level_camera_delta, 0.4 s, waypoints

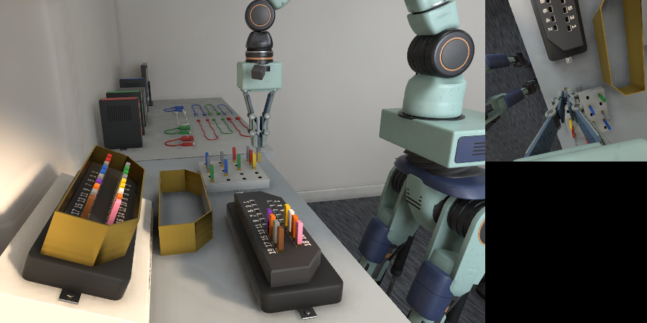R 37 239 901, 0 100 0, -98 0 -20, 7. Base. Camera 394, 0 31 95, 100 1 0

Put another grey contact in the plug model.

R501500347499500500493 B500500500
